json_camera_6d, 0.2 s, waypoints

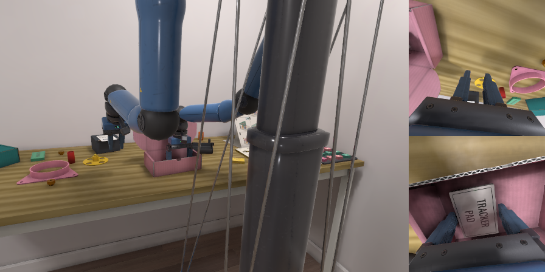R -115 121 1090, -4 97 25, -88 8 -46, 89. L -350 36 940, -22 79 57, -88 9 -46, 29. Base. Camera 1194, 3 -97 -25
{"right": {"position": [-0.115, 0.121, 1.090], "rotation": [0.470, 0.237, -0.850, -0.882, 0.080, -0.465], "gripper": 0.089}, "left": {"position": [-0.350, 0.036, 0.940], "rotation": [0.414, 0.608, -0.678, -0.883, 0.089, -0.460], "gripper": 0.029}, "base": [0.000, 0.000, 0.000]}

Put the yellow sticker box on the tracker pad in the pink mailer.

{"right": {"position": [-0.114, 0.104, 1.085], "rotation": [0.470, 0.236, -0.851, -0.882, 0.080, -0.465], "gripper": 0.089}, "left": {"position": [-0.350, 0.036, 0.940], "rotation": [0.414, 0.608, -0.678, -0.883, 0.089, -0.460], "gripper": 0.029}, "base": [0.000, 0.000, 0.000]}
